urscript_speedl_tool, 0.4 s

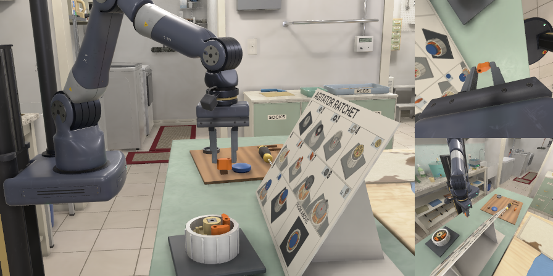R 30 257 889, 1 100 1, -100 1 7, 31. Base. Camera 1269, -1 23 97, 100 3 0

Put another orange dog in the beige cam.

speedl(in_tool([0.263, 0.057, 0.000, 0.01, 0.01, -0.35]), a=5)
rq_move(208)
set_base([0.000, 0.000, 0.000])
